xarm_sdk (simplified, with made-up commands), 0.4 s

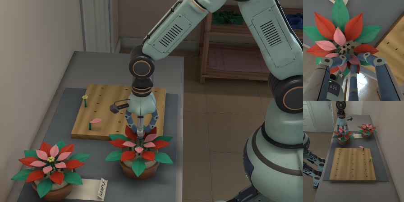R 406 28 138, 1 1 -100, 4 -100 -1, 23, tips 0 -18 146, 18 10 147, -18 10 146. Base. Camera 318 1021 976, 5 -81 -59, -100 -7 2
arm.set_servo_cartesian([406.2, 28.2, 138.1, -179.5, -0.3, 2.1])
arm.set_gripper_position(138)
arm.move_thumb(0.0, -17.9, 146.0)
arm.move_index(17.6, 10.2, 146.7)
arm.move_middle(-17.7, 10.2, 146.3)
base.move(0.0, 0.0, 0.0)

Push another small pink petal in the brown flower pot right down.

arm.set_servo_cartesian([405.9, 24.5, 128.2, -177.5, -0.1, 2.1])
arm.set_gripper_position(151)
arm.move_thumb(0.0, -23.3, 149.0)
arm.move_index(17.2, 10.0, 146.1)
arm.move_middle(-16.7, 9.4, 146.9)
base.move(0.1, 0.0, 0.0)
